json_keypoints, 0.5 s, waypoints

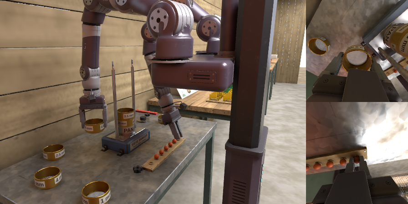R 168 -126 793, -38 0 -92, -1 -100 0, 18. L 440 137 890, 0 0 -100, -83 -56 0, 81. Base. Camera -226 785 1210, 49 -84 -24, -87 -50 -2
{"right": {"points": [213.8, -126.7, 903.7, 167.9, -107.3, 792.9, 167.6, -145.5, 792.9]}, "left": {"points": [440.7, 137.0, 1009.8, 398.5, 108.8, 889.9, 481.8, 165.5, 889.6]}, "base": [0.0, 0.0, 0.000]}

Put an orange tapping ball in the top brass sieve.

{"right": {"points": [225.3, -111.2, 997.9, 185.1, -96.4, 884.9, 184.9, -124.9, 884.9]}, "left": {"points": [440.7, 136.9, 1010.2, 402.9, 111.8, 890.3, 477.3, 162.4, 890.0]}, "base": [-0.2, 0.0, 0.000]}
